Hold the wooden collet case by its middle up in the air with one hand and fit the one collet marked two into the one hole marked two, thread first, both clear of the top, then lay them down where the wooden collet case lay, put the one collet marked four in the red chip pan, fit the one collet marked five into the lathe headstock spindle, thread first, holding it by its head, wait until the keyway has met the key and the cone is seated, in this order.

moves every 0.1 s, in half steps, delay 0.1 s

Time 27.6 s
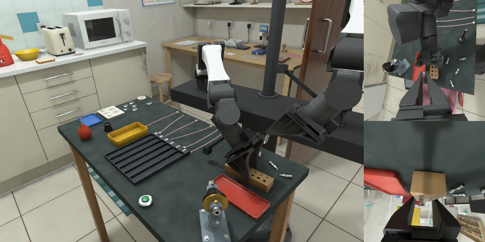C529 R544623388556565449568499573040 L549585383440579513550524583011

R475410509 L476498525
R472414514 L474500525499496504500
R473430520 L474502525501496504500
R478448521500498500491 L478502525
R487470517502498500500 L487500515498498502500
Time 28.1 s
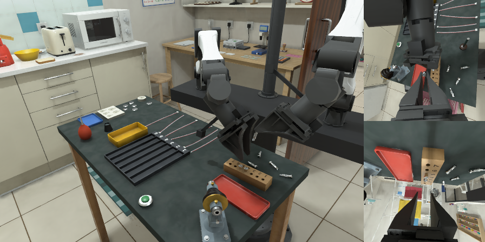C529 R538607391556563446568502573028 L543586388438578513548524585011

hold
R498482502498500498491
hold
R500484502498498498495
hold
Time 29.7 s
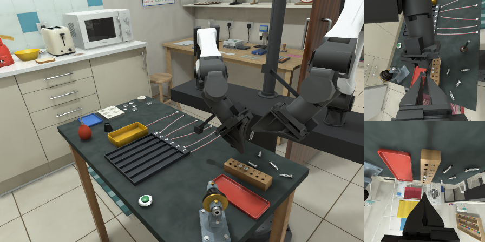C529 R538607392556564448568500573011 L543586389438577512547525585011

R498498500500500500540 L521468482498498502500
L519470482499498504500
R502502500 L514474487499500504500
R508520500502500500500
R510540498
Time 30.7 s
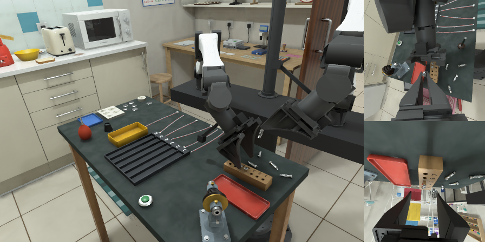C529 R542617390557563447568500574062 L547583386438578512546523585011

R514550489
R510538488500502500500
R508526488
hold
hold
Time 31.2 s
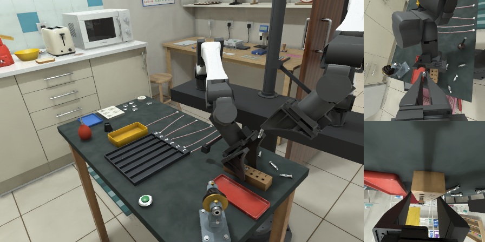C529 R544625388557564448568500573062 L547583386438578512546523585011

R505510497500500500500
R505510497500500500491
hold
R504510497500500500491
R504512497500500500491
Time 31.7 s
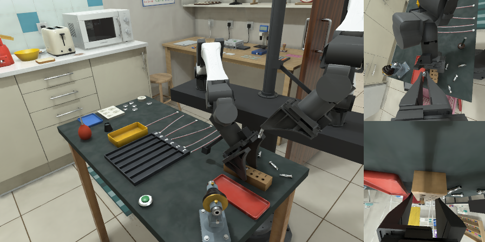C529 R544625388557564448568500574049 L547583386438578512546523585011

R505512497500500500491
R506510499500500500491
R504512499500500500491
R504512499
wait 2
R503490495498500500500
R501470496496500501500
R496460501 L496492503498500502500
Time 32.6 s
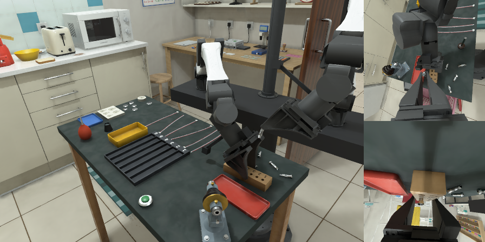C529 R544624388556564448568500573039 L547583386438578513547523585011

R491452506498500498500 L493496507
R488436511 L490500510
R482422510 L485506517
R475412509 L480508522498502500500
R472412512 L480510524
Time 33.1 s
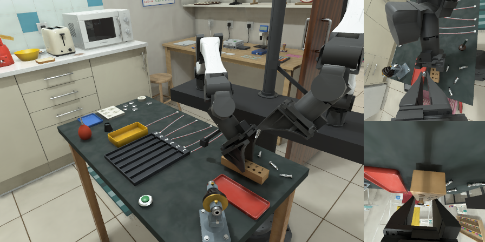C529 R541617392556565449568498573039 L544585388438577513547524585011

R474418515 L480508522
R479428516 L483506520
R488440511 L486504513
R493450507 L492502510
R496458503 L495498505
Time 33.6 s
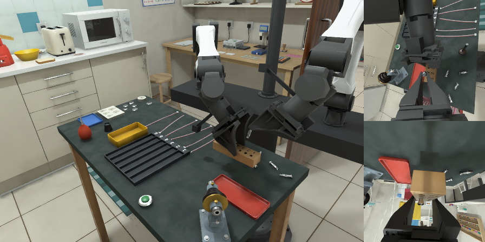C529 R536608396556565448569499573039 L541587392438577513547524585011

hold
hold
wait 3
L498514502502500500496
L498530500504502499500
L496538501506504499500
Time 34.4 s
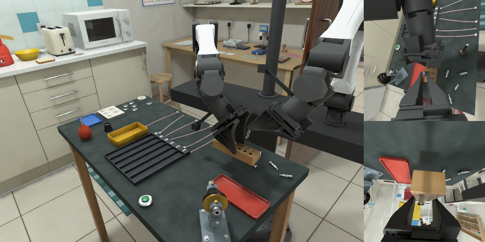C529 R536607396556565449569498573039 L541590392438577514547523585011

L495536503506504499500
L495532505506502499500
L496530503
L498526502504502499500
L499522504
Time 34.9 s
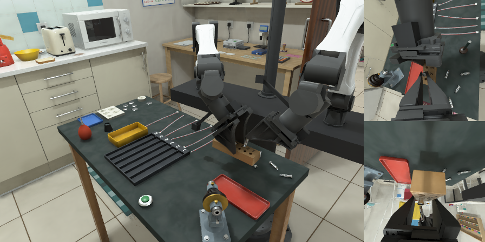C529 R536607396556565449569498573039 L540595392439578516548520585011

L497514507504502501500
hold
hold
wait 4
L500510500
L504512497
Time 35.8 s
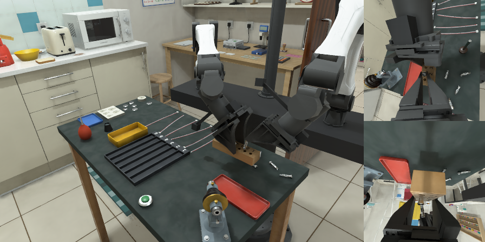C529 R536607396556565449569498573039 L540597392439578517549520585011

L502514498504500499500
L503512495
L505506497500498502500
L507500496499498504500
L508500500
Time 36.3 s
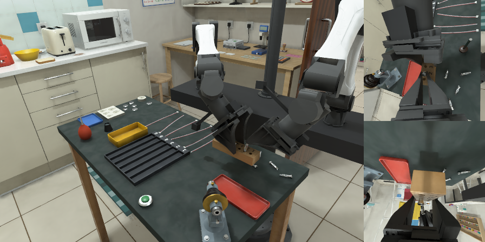C529 R536608397556565449569498573039 L540598391439577517548519585011

L509498504
L508500511500500498500
L505504513501500496500
L502510510504500489500
L502514508507502482500
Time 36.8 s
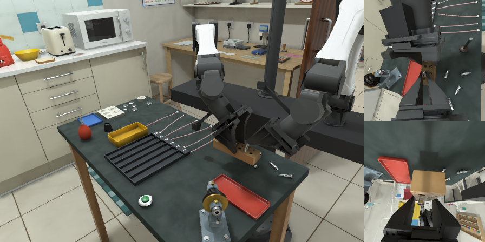C529 R536607397557565449568497573039 L541598392439577517548520585011

L499516504508504478500
L498516502508502480500
L501512504506502487500
hold
hold
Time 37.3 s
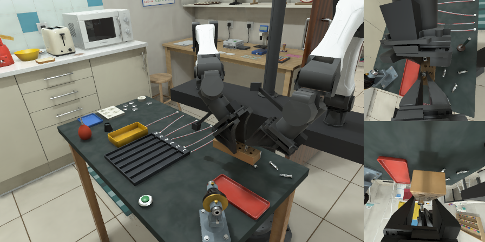C529 R536607397557565449568497573039 L540599392447582520551512585011

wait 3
L498510502504500489500
L496510499507500482500
L494510499509502476500
L496512501509502472500
L496514503505502475500
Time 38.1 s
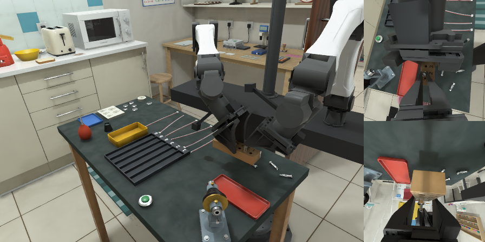C529 R536607397557565449568497573039 L538600392458587524552501585011

L499514504503502483500
L501512504500500492500
L501510504498500498500
L499516504500500498500
L499518506504502497500
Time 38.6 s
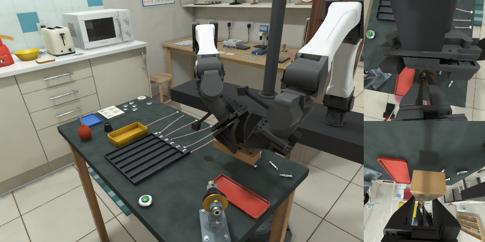C529 R536608397556565450568497573039 L538602392462589525552499585011

L500518502507500495500
L502518500509500492500
L502516500509500492500
hold
L500502502500500498500
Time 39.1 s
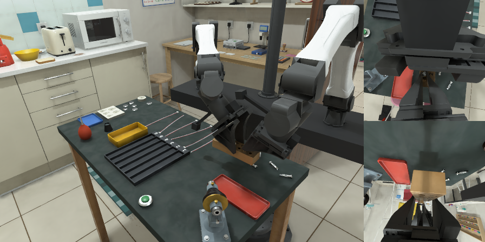C529 R536608397556566450568497573039 L538604391465589528552494585011

L500498502494500501500
L502498500
hold
L502498500496500501500
hold
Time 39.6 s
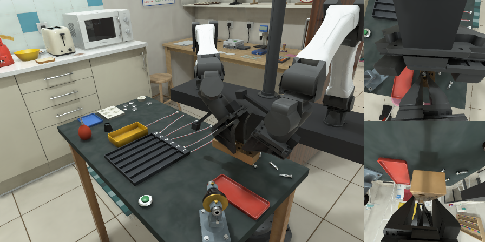C529 R536608397556566450568497573039 L538604392464589527552495585011

hold
hold
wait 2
L502498500498500498510
hold
hold
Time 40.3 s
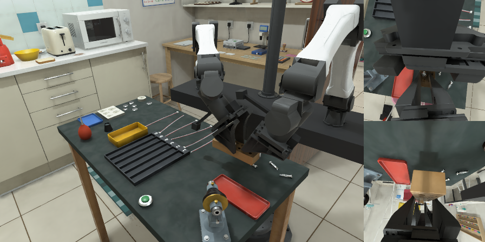C529 R536608397556566450568497573039 L538604392464590527552496585021

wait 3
R501484494494498499500 L501488496498500500500
R504504497498498498500 L502478491498498502500
R507522495498500500500 L500468492
R512538487498500500500 L504464487499500504500
R518542476496500501500 L509470476501500504500
R528540464496498499500 L520482466500500502500
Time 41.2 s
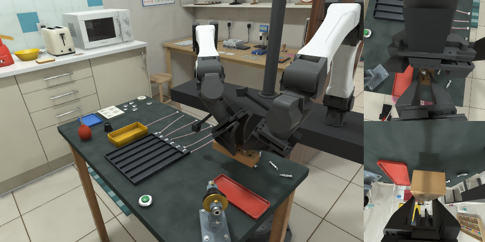C529 R537612397556566450568497573039 L539601391464589527552495585021

R534534455494498499500 L527492460
R536526446490498500500 L534502457
R531518451 L534508457
R526514454489500498500 L532508457
R516512468 L524504467
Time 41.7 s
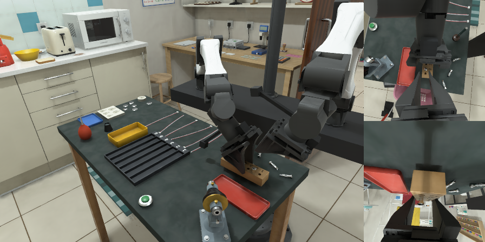C529 R544623388556565449568499574039 L547600380464590527552495585021

R512512477 L518500476
R508514488 L507500486
R507520495498500500500
R506524499 L499502496
R504524501
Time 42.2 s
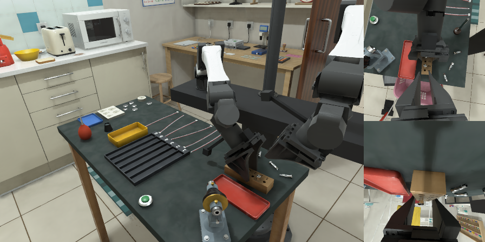C529 R545625386557564448568500574039 L550599377464590527552495585021

hold
hold
R500500500500500500500
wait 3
R500502500500500500521
hold
R504502501
hold
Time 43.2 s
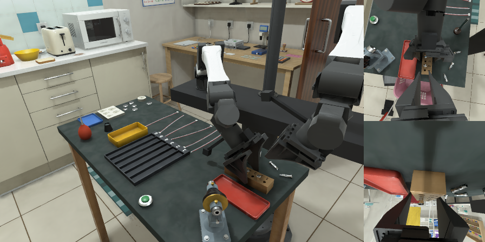C529 R545624386557564447568500573060 L550599377464590527552496585021

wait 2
R496478499498500500503
R488454500496500499500 L498502500
R487434507 L490508510502504502500
R480420512494500499500 L478514523502510502500
R468416523496504501500 L467520537501516504500
R458422533500510500505 L459524549501520504500
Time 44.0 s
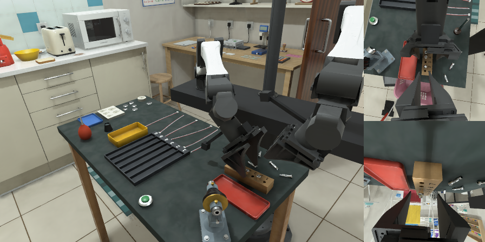C529 R542616388556563447568501573063 L547600379465589528555496583021

R445438550506516501500 L459532549501520504500
R436454568513524502500 L466538543503516504500
R430468587519530502500 L478544531502510502500
R428476598523532502507 L489542518502506500500
R426476600523534502500 L496536509
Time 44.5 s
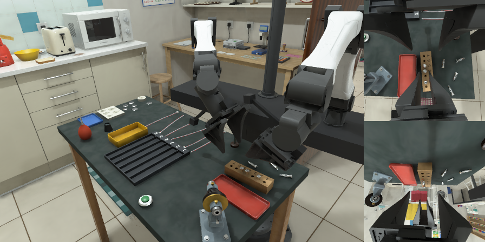C529 R527605403546569445580495560075 L539607387465589531565499576021

R423474597521534502500 L499528504
R421472597521534502500 L501520504
R420474599520534500500
R423476597520534500500
R428478592520532500500
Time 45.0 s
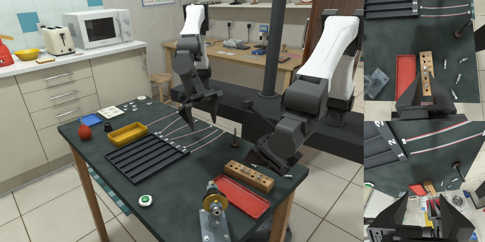C529 R508601426530579447593487534075 L539610387466589531565499576021

R445480572516524501500
R463484552511516502500
R480490531506510501500
hold
hold
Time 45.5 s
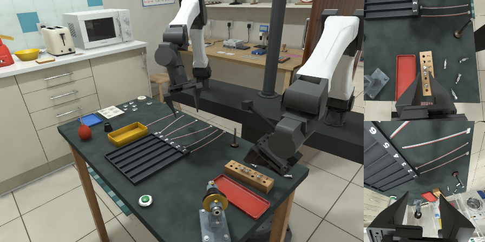C529 R499598438523585452597485519075 L539610387466589531565499576021

hold
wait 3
L504518501502500500500
L506528499502498500500
L506538501
L506542499
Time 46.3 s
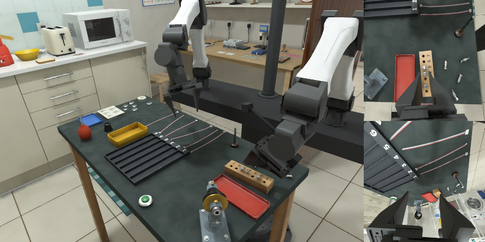C529 R499598438523585452597485519075 L540613387465589531565499576021

L504540499504498497500
L502536502
L501530504
L501526504
hold
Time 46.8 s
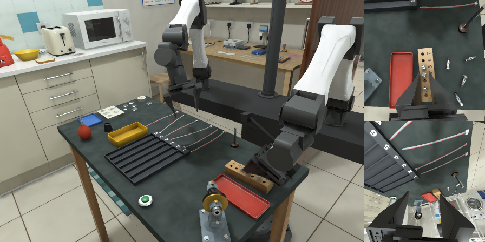C529 R499598438523585452597485519075 L539619387466589531564498577021

L503514504
hold
hold
hold
L503510504504500499496
hold
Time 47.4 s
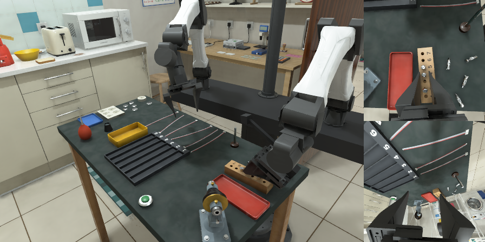C529 R499598438523585452597485519075 L540620387466589531564498577017

L501508504502500500496
hold
L503508504502500498497
hold
L502506502504500497497
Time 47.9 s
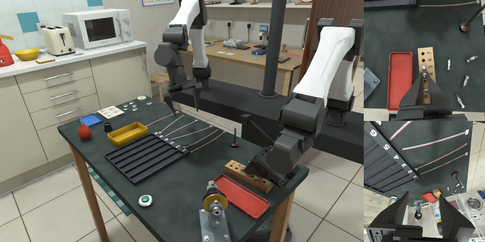C529 R499598438523585452597485519075 L539620387465589531564498576011

hold
L501506504
L503506504502500500500
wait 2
L500494500500500500500
L499480496498500502500
L499468494
L498456492
L496446493494500501500
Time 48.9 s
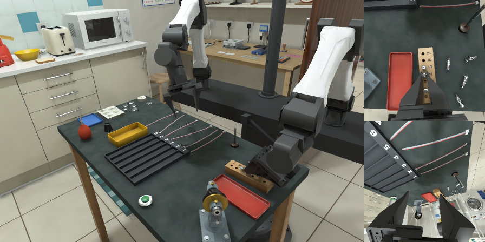C529 R498598438523585452597485519075 L540619387466588532564497577011

L495444493492502500500
L495454487485504495500
L495470483479508488500
L495492485474510481500
L495510483471512475500
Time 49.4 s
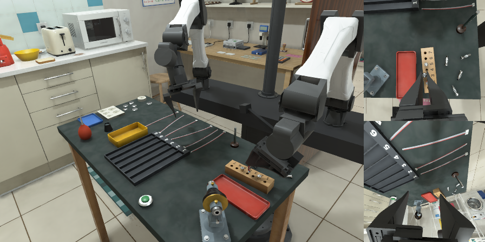C529 R498598438523585452597485519075 L539611384473593524566500575011

L495520483468512474500
L495520483468512474500
L495518483470512473500
L494518481470512473500
L492518481468512474500
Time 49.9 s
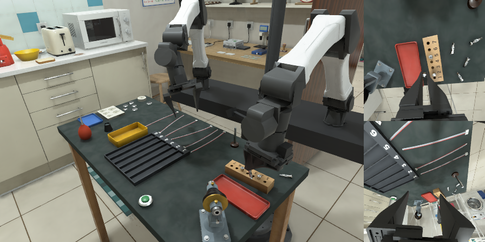C529 R498598438523585452597485519075 L538614380494600499574505567011

L493516483468512472500
L493514483468512474500
L495512483468512474500
L495512483468514474500
L492514481468514474500
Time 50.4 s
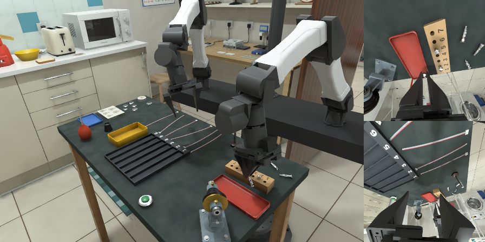C529 R498598438523585452597485519075 L537617375516593468582505557011

L492514481468514474500
L492512481468514472500
L493512483468512474500
L493510485471512475500
L496508489478510480500
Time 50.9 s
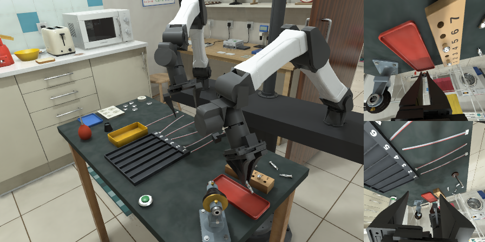C529 R499598438523585452597485519075 L535619370528579445588502548011

L496508491485506487500
L499506496490504492500
hold
hold
hold
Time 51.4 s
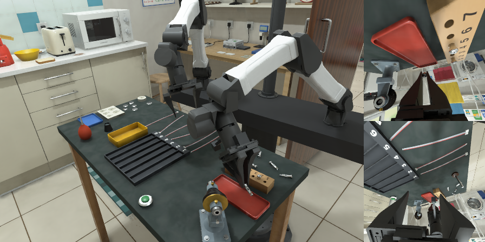C529 R498598438523585452597485519075 L534619369531571437589500545011

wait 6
L500514502500498498500
L498522502500494498500
L493528505500490498500
L487530509502488500500
L485532509500488500500
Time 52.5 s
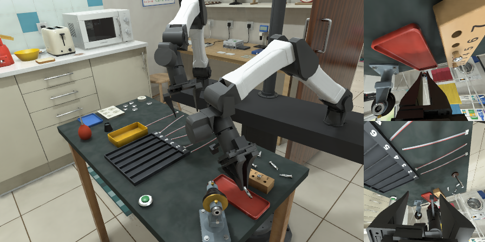C529 R499598438523585452597485519075 L533623369536571439587500550011

L487532509500488500500
L491528508500490498500
L493524507502492498500
hold
L499512506502498500500
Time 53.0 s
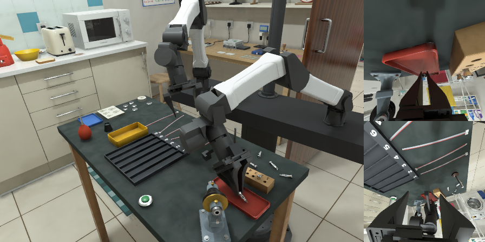C529 R498598438523585452597485519075 L532628370540571442582500557011

L499508506
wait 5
L499508506502500500510
hold
hold
hold
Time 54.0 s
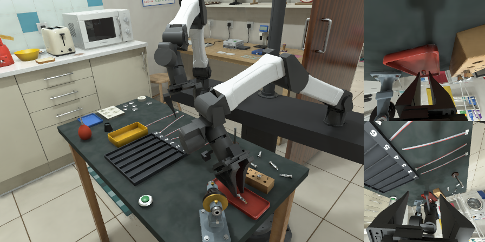C529 R498598438523585452597485519075 L532628370540571442582500557021

hold
hold
L498488502500500502500
L498468498
L498448500501500504500
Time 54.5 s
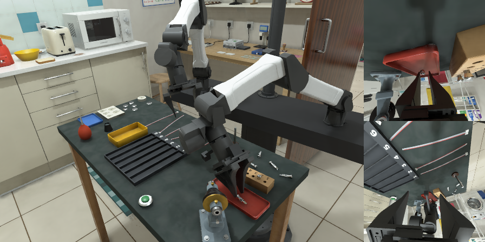C529 R498598438523585452597485519075 L532626370541571442582500557021

L498432500503498505500
L499430504508498509500
L500438508513498514500
L502452512520498520500
L503464514525498526500
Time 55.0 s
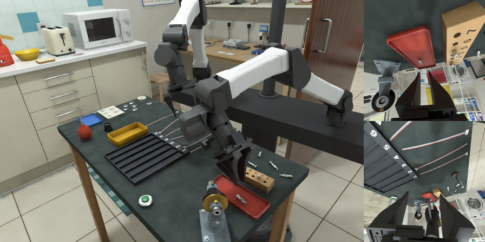C529 R498598438523585452597485519075 L532615372536578449581500558021

L505476515530498527500
L506482519532498526500
L506484521531498524500
L504482522529498525500
L504478522530498527500
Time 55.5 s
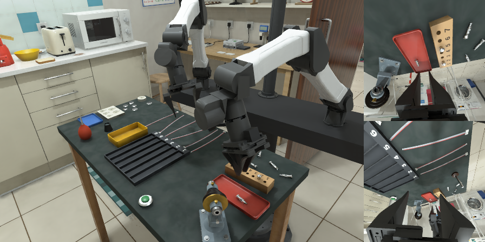C529 R498598438523585452597485519075 L534613376522593470580500560021

L504476522530498529500
L504476520530498529500
L506480519530498527500
L506480519530498527500
L506480519530498527500
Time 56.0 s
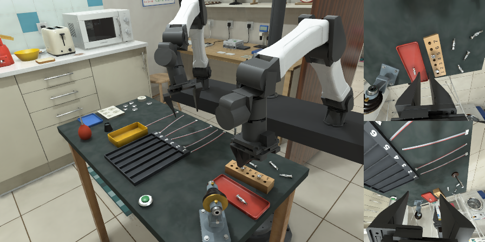C529 R498598438523585452597485519075 L535610382501600497579501562021

L504478520530498527500
L504478520530498527500
L503480518527498525500
L505488517525498522500
L505508513520498517500
